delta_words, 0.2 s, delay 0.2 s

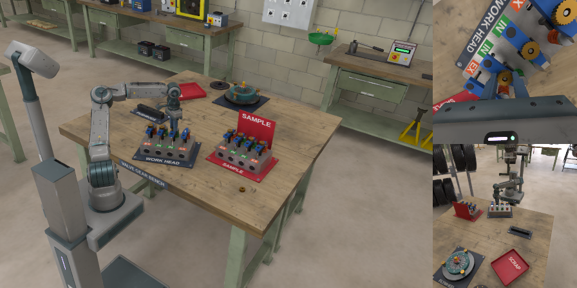R -179 920 1539, -1 100 0, -57 0 82, 28. Base. Camera 2050, 3 55 83, 100 -6 0

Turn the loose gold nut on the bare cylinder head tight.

R up 2 ccw 35 open 11 B500500500
